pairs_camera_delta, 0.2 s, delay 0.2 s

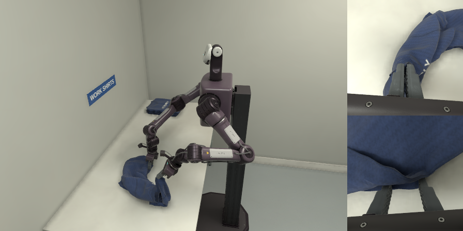R -160 347 1675, -12 86 49, 22 -46 86, 42. L -80 331 1319, -62 61 49, 22 -47 86, 3. Base. Camera 1909, -4 -88 -47

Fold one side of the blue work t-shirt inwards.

R: position x=+1 y=-3 z=+5 rotation rx=-0.1 ry=+0.0 rz=+0.0 grip=+1 | L: position x=+1 y=-3 z=+5 rotation rx=-0.1 ry=+0.1 rz=+0.0 grip=-3 | base forward=+0 left=+2 turn_left=+0.0
